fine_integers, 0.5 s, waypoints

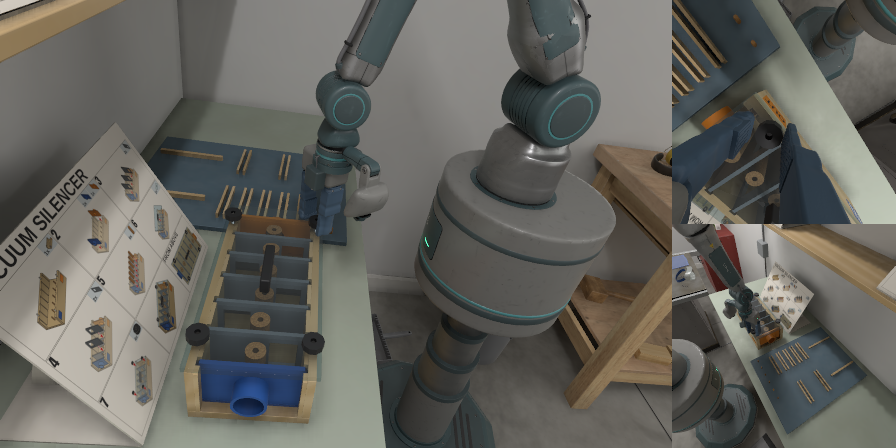R 394 147 127, 0 1 -100, -71 70 0, 38. Base. Camera 353 820 621, 2 -81 -58, -98 -12 14
39354,14708,12704,-12073,28932,53,3782,0,0,0

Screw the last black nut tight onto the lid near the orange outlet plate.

38965,12716,12761,-26240,17204,-22,3782,-32,-22,0
